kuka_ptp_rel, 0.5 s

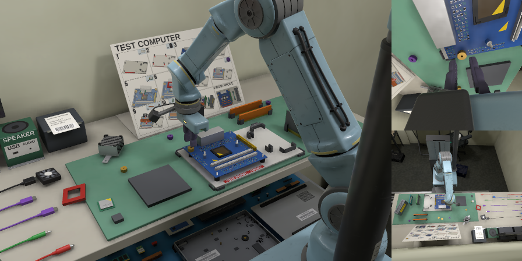R joints -20 28 -12 108 -6 52 83, 525 92 72, 0 0 -100, -100 5 0, 22. Torso joints 463. Base. Camera -257 564 625, 73 -46 -50, -55 -84 -2

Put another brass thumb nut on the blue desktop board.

PTP_REL {A1 15.60, A2 5.44, A3 10.53, A4 -12.80, A5 -9.15, A6 8.11, A7 -46.62}
GRIP(25.0)
